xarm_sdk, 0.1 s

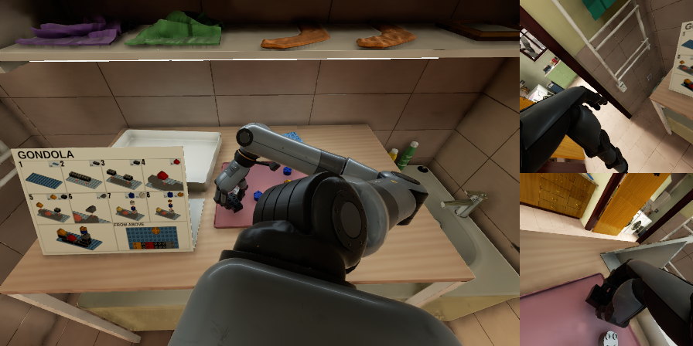R 264 -463 55, 1 0 -100, 64 77 0, 26, tips 16 26 123, 25 68 125, 6 68 124, -13 41 59. L 552 87 348, 0 0 -100, -100 0 0, 96, tips 17 13 122, 29 -106 123, 6 -107 125, -18 -107 121. Base. Head -75 45. Camera 72 -79 595, 19 -69 -70, -96 -27 0
right.set_servo_cartesian([264.3, -463.0, 54.7, 179.9, 0.3, 140.4])
right.set_gripper_position(227)
right.move_thumb(16.5, 25.6, 123.2)
right.move_index(25.4, 67.6, 125.0)
right.move_middle(5.6, 67.8, 124.3)
right.move_ring(-13.4, 41.4, 58.8)
left.set_servo_cartesian([552.0, 86.7, 348.2, 179.9, 0.0, -90.0])
left.set_gripper_position(850)
left.move_thumb(16.9, 12.7, 122.0)
left.move_index(29.1, -106.0, 123.5)
left.move_middle(5.6, -106.9, 124.6)
left.move_ring(-18.0, -107.0, 121.0)
base.move(0.0, 0.0, 0.0)
head.move(-74.6, 44.6)

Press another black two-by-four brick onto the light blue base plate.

right.set_servo_cartesian([250.5, -512.3, 71.8, 179.7, 0.5, 127.8])
right.set_gripper_position(94)
right.move_thumb(19.8, 52.5, 113.8)
right.move_index(24.4, 51.8, 120.6)
right.move_middle(5.6, 54.0, 119.2)
right.move_ring(-13.3, 41.8, 57.9)
left.set_servo_cartesian([551.6, 86.6, 348.5, 180.0, 0.0, -90.0])
base.move(0.1, 0.0, 0.0)
